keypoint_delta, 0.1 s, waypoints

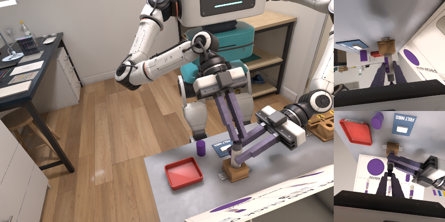R 128 384 388, 20 71 -68, 96 0 28, 14. L 125 458 387, -89 33 -32, 34 0 -94, 27. Base. Camera 540, -9 59 80, 99 14 0

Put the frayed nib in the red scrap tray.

R494481500515500505488500498 L500501500491498525509498475 B500500500
